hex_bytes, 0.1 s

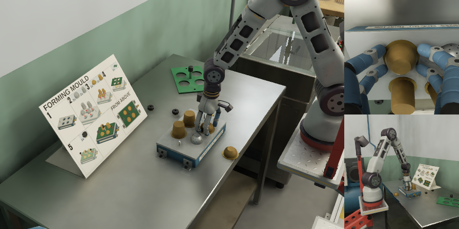R 138 915 1152, -4 100 2, -52 -1 -85, 48, tips 19 -32 147, 18 32 146, -18 32 146, -18 -32 147. Base. Camera 981, 0 60 80, 100 0 0

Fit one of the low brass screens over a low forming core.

80080080080080080093E800800800800800800800800800800800800800800800
